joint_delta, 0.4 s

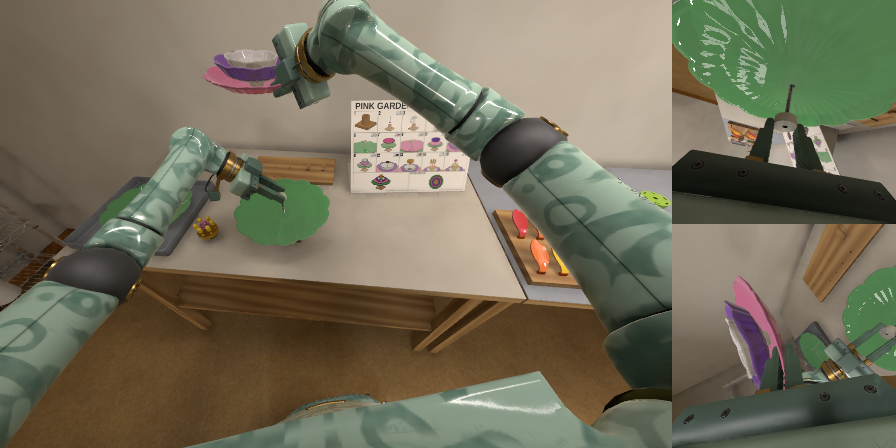R joints 90 17 -64 80 77 -67 132, 662 22 383, 67 54 -51, -41 -30 -86, 4. L joints 65 13 -38 54 113 -100 144, 608 63 147, 0 -72 -70, 100 1 -1, 27. Torso joints 367. Base. Camera 134 -12 550, 65 -11 -76, -16 -99 0

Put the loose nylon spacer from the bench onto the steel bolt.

R495504503507487512500496 L494497501491494507485490 B500500500
